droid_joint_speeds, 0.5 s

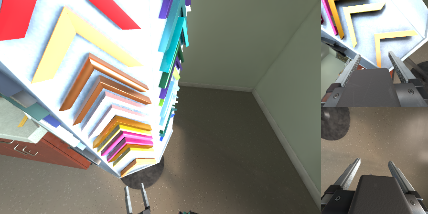R joints -20 29 26 0 -54 20, 327 -82 737, 0 0 -100, 0 -100 0, 80. L joints -54 3 58 99 107 -105, 280 205 951, 57 82 0, 58 -40 -71, 80. Torso joints 397. Base. Camera 266 44 1634, 56 38 -73, 56 -83 0

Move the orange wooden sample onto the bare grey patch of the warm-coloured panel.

done
